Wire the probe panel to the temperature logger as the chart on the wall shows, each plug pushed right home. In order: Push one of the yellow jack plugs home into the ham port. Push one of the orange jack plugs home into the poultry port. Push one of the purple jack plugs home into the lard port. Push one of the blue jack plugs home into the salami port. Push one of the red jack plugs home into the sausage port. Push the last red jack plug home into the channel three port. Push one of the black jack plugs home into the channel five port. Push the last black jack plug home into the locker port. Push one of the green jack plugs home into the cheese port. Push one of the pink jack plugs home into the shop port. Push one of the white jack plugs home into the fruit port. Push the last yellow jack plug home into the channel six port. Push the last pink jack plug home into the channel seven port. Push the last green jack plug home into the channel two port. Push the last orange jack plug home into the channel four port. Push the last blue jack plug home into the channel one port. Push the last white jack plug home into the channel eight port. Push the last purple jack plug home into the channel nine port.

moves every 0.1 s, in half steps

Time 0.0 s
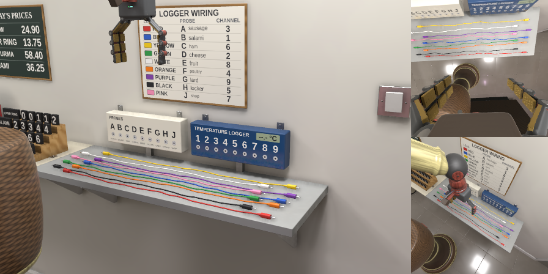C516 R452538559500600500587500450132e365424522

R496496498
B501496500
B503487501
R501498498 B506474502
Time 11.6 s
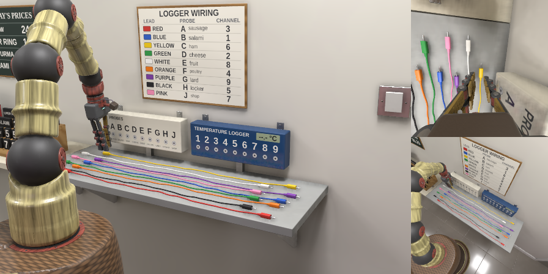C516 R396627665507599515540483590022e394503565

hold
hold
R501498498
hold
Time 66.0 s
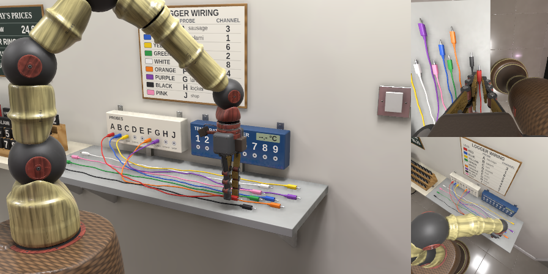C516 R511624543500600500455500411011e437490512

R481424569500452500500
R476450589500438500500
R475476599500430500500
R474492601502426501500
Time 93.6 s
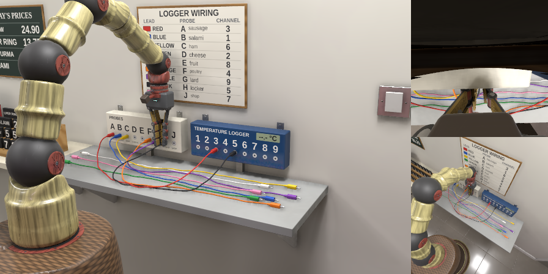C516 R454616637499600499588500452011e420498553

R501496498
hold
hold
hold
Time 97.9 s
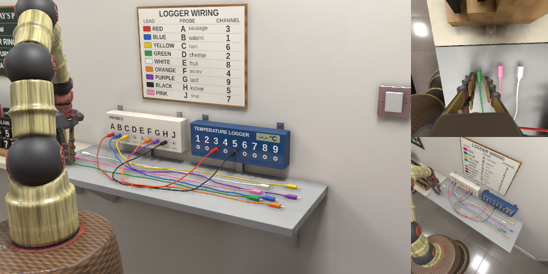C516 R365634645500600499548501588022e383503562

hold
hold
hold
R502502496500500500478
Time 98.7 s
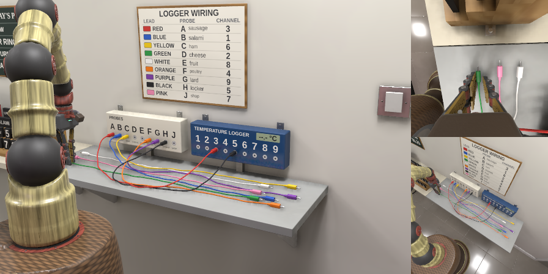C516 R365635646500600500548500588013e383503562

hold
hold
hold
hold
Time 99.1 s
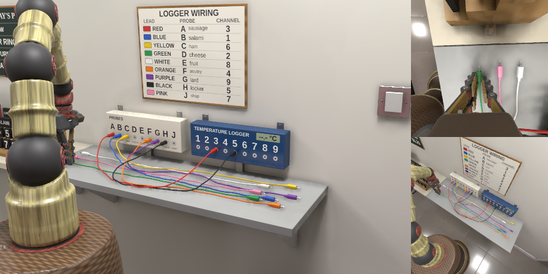C516 R365635646500600500548500588011e383503562

hold
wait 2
R501482494
R504460496500506500500
R522424500500518500500
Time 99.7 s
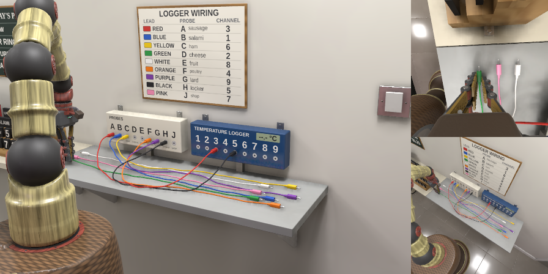C516 R366630645500600500551500586011e384502561

R543404499500534500500
R566402502500554500500
R581418503500568500500
R589450505500574500500
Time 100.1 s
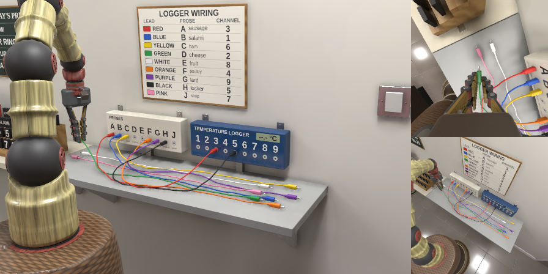C516 R380612646499600501581500559011e390495553

R591476505500576500500
R593496502499578497500
R592496504501578498500
R591496501501578498500
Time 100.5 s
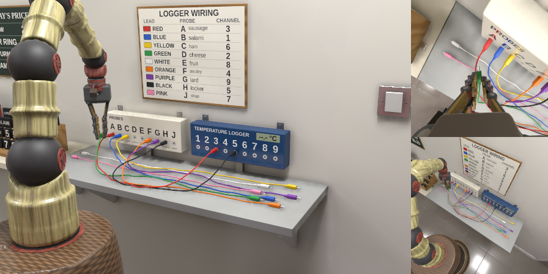C516 R399611647499600501600501506011e397494553

R591496501501576498500
R584500502501570498500
R574504504501562498500
R555516505501544498500
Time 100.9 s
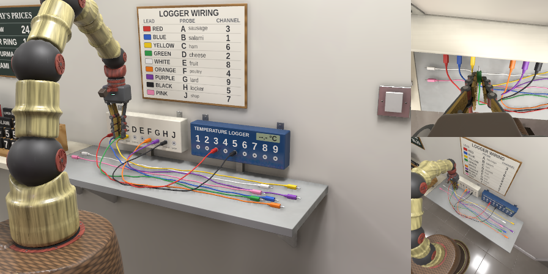C516 R416612648500600501591500459011e404495554

R537526507501526498500
R519522507500512500500
R508510506
hold
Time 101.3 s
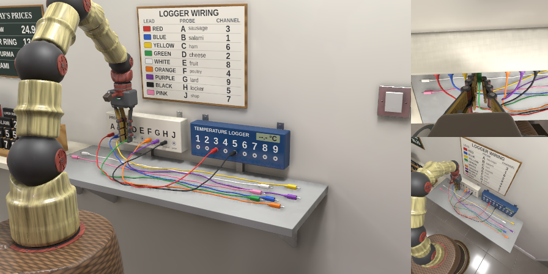C516 R420616651500600501587500452011e406498558

hold
hold
hold
hold
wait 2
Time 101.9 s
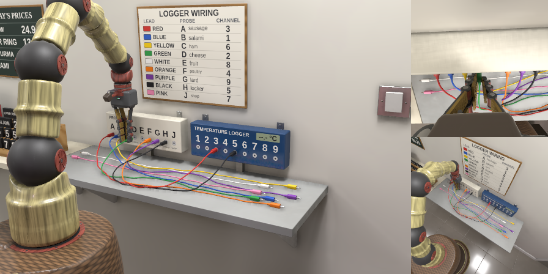C516 R420616651500600501588500452011e406498558

R504496502
R506496505
R505496507
R505496507
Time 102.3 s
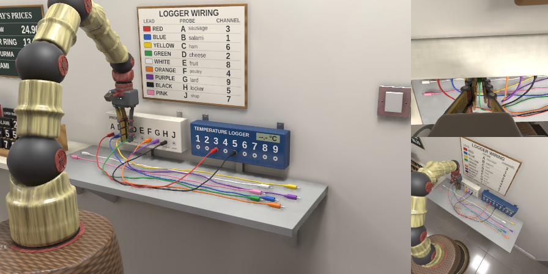C516 R421616652500600501588500452011e407498559

R504496504
R504496504503500499500
hold
R504496502
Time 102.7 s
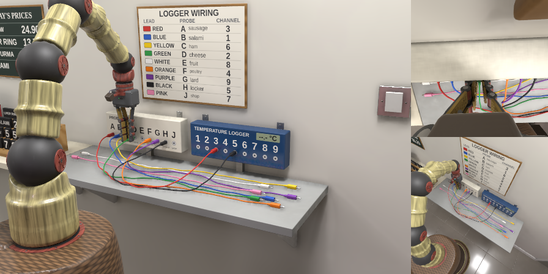C516 R421616653500600501588500452011e407499559

hold
hold
R505494507
R509494513
R512492517
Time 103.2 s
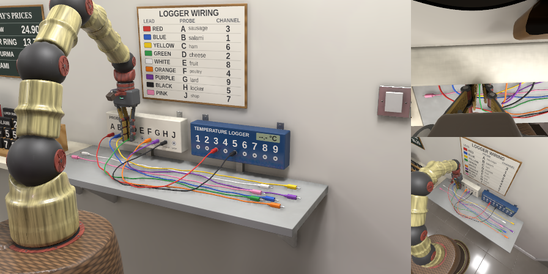C516 R422616654500600501588500452011e407500561

R513492518
R513492520
R510492516
hold
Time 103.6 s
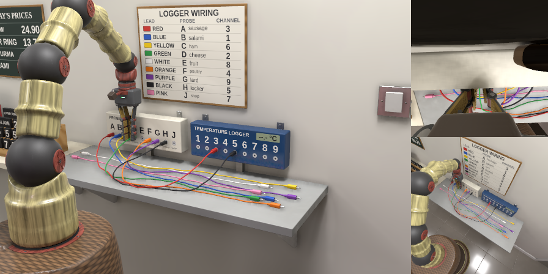C516 R422616655500600499588500452011e408501563

hold
R505494507
R502496501505500498511
R501496498
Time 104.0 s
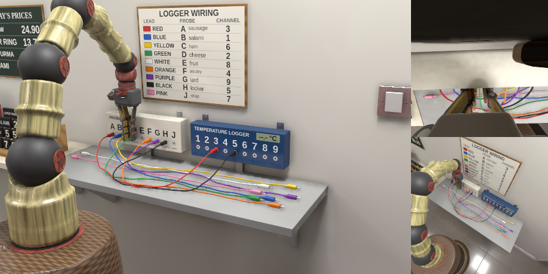C516 R422616655500600500588500452011e408501562

hold
hold
hold
hold
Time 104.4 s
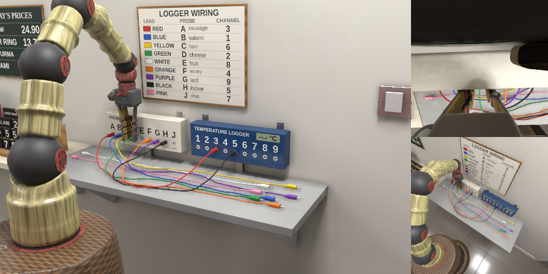C516 R423616655500600501588500452022e408500561

hold
hold
R501496498
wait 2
R499486493
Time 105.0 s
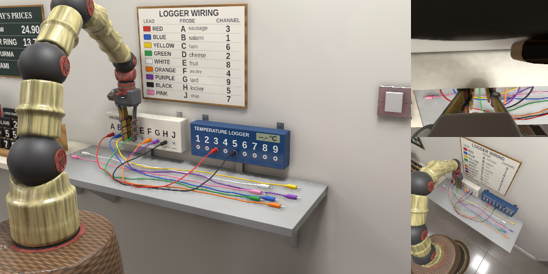C516 R423616655500600501588500452022e408500561

R494478486
R480472472500496500500
R465474462500486500500
R446480469500468500500
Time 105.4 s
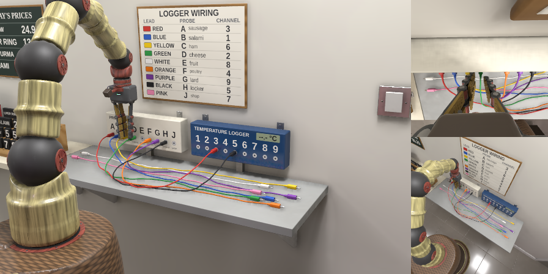C516 R420612652500600502589500454022e405496556

R432492479500452500500
R417498492498436499500
R411498500497426501500
R409496503499422502500
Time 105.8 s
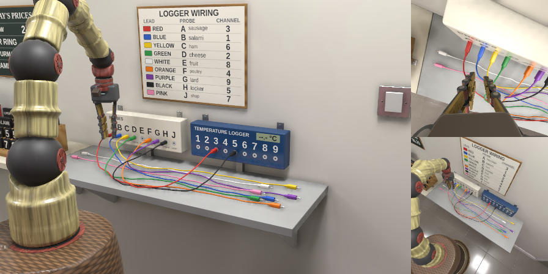C516 R402611649501600501600499498022e399495554

R411496503499420502500
R411494504499420502500
R411498507499422502500
R418508517499422502500
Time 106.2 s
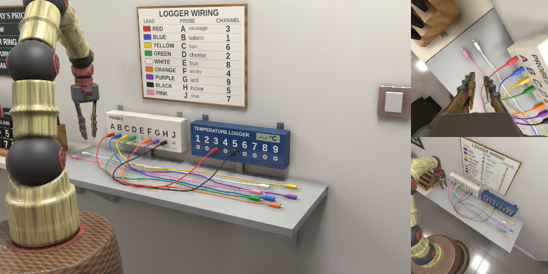C516 R383611650500600500585500553022e392496556

R428522529500424500500
R445550535500436500500
R460572531501450503500
R479568519501470503500
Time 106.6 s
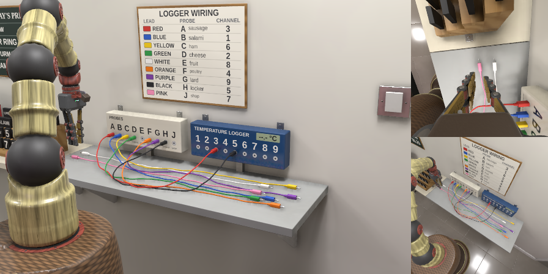C516 R370621657500600499551501586022e386504565

R492544507502486501500
R500518500
hold
hold
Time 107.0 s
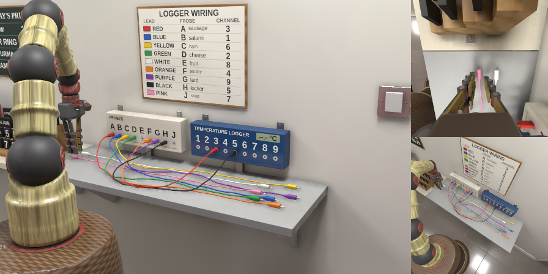C516 R369628659500600499545501589022e385507568

hold
hold
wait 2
R503506495
R504518496
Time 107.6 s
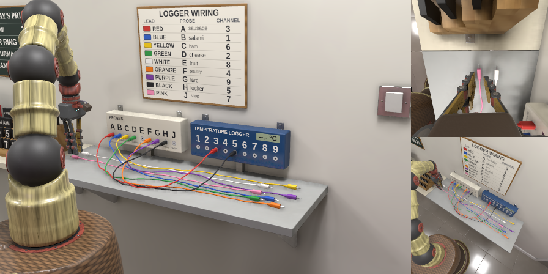C516 R369628659500600500546500589022e385507568

R504526497
R501526498
R502520496
R500510496
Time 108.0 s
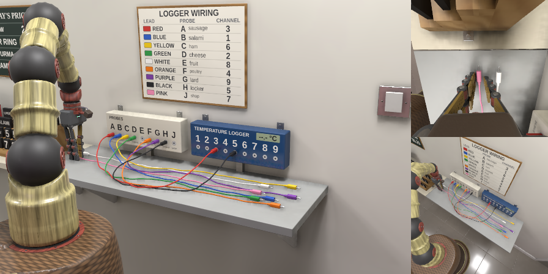C516 R369634659500600500546500589022e384509570

R502502496
hold
hold
R502502496499500502490
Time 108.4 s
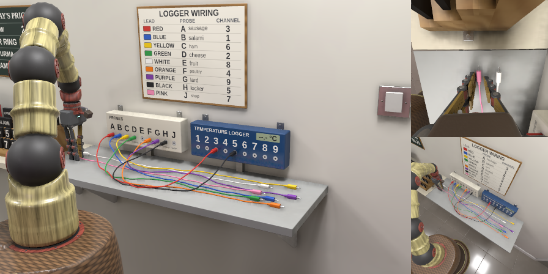C516 R369634659500600500546500589022e384509571

R502502496499500502490
R500502496500500500490
R500502496
R500502496500500500480
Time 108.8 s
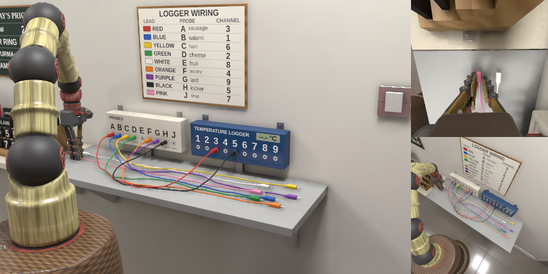C516 R369635659500600500546500589012e385509571

hold
hold
hold
hold
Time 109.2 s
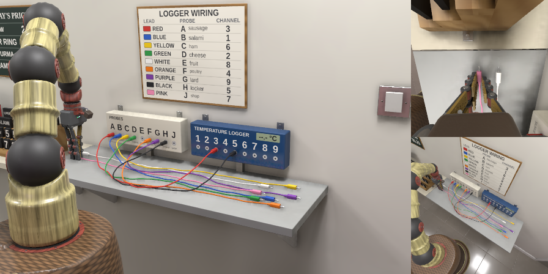C516 R369635659500600500546500589011e385509571

hold
R503482495
R509460491500504500500
R531424487500516500500
R559402476500530500500
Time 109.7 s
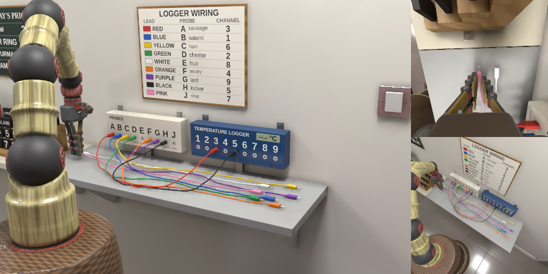C516 R371630658500600500548500588011e386505567

R591400465500546500500
R614418456500558500500
R626450454498564499500
R629478453498566499500
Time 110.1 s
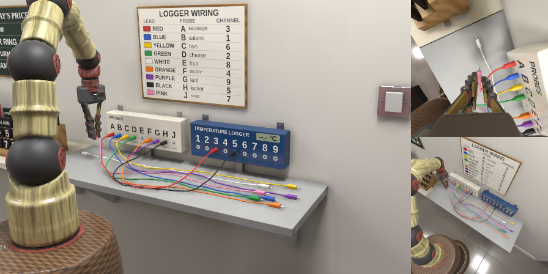C516 R394611649499600501579500561011e396495554

R630494451498568499500
R630496451499568497500
R631496449499566497500
R631498449501566498500
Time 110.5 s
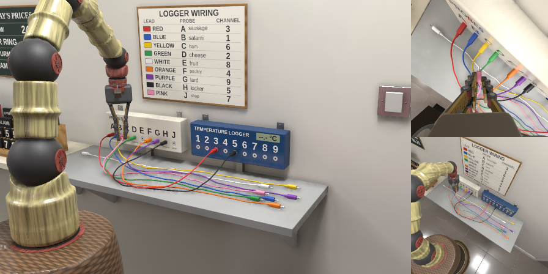C516 R421611640499600501598501517011e406492547

R631498449501568498500
R628498450499568497500
R619500455498562499500
R606506462498554499500
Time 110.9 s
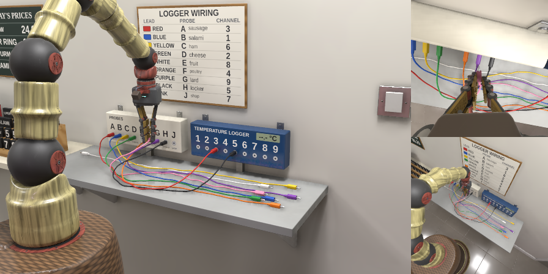C516 R447611630499600502595501470011e415491543

R580518475499538497500
R552526490499522497500
R524522501501510498500
R511510505501504498500
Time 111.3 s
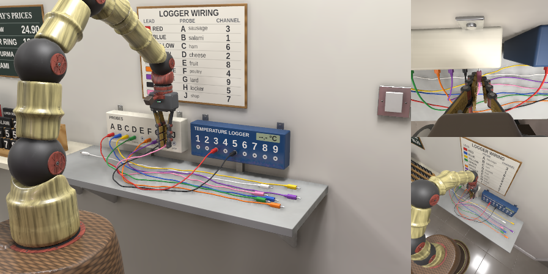C516 R459616628500600501588501452011e420493545

hold
R501498498
hold
hold
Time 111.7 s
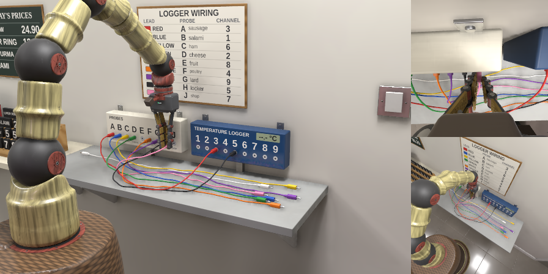C516 R459616628501600502588500452011e421493545

hold
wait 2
R501496503
R504496506
R504496509
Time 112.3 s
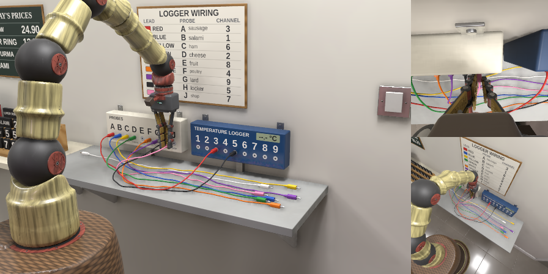C516 R459616629501600501588500452011e421494546

R507496508
R505496507
R504496504
R503496504
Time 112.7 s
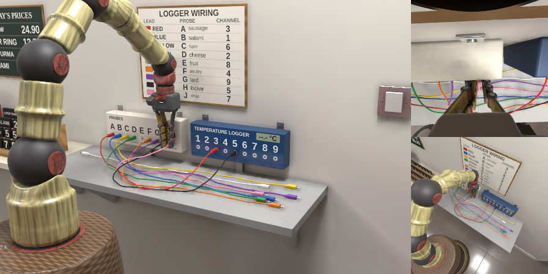C516 R460616631500600501587500452011e422495547

R504496502
hold
hold
R505494507
R509494513
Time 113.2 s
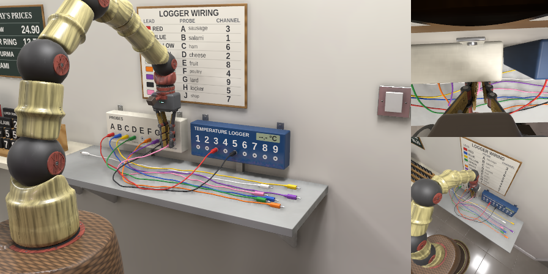C516 R461616632500600501588500452011e422495548

R512492517
R513492520
R513492520
R511492514
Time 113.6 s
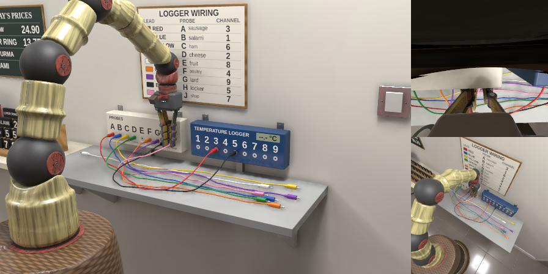C516 R462616633500600499588500452011e423497551

R511492514
hold
hold
R505494507
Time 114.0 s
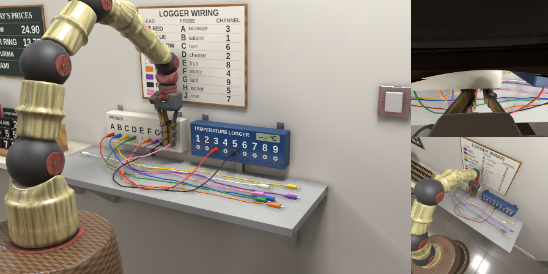C516 R462616633499600499588500452011e424497551

R502496501506500496511
hold
R502494501
R502494501
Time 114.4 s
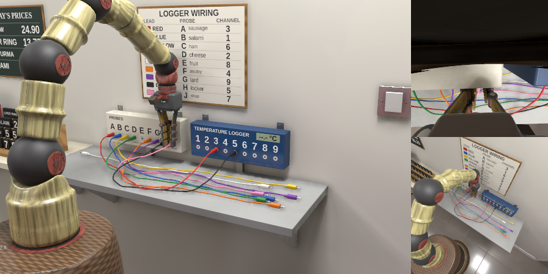C516 R462616634501600501588500452014e423496550

hold
hold
hold
hold
